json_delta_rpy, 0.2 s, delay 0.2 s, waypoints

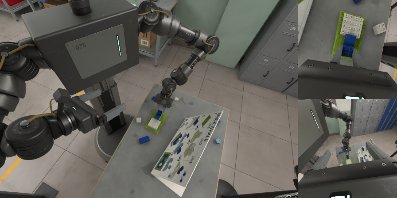R 338 -80 1329, -19 93 -31, 94 26 22, 110. L 276 230 847, 19 -39 -90, -90 -44 0, 31. Base. Camera 620 -146 1715, -45 36 -82, 60 80 3

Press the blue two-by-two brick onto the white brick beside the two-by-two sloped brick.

{"right": {"position": {"x": -0.3, "y": -0.1, "z": -0.2}}, "left": {"position": {"x": 0.0, "y": -0.2, "z": -2.5}, "rotation": {"roll": 0.3, "pitch": 0.3, "yaw": -0.1}, "grip": 0.37}}
